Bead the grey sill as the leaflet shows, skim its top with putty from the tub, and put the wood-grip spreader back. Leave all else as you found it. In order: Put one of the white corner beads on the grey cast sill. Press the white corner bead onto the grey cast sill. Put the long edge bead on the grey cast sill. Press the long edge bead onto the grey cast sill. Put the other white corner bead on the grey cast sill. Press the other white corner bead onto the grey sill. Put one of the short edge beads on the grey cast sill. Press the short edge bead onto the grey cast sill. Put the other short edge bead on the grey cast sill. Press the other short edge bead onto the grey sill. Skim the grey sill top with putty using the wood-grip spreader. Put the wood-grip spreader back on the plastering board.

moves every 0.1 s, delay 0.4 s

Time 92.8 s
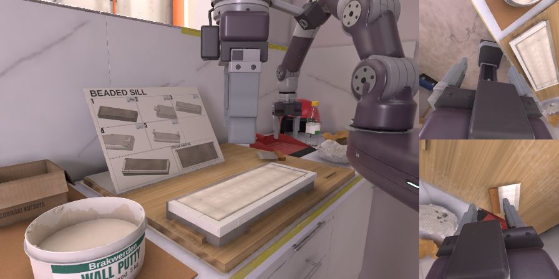C512 R570549498504600500400504503060e580439453 L507513337499600500501500600094e564422319

done
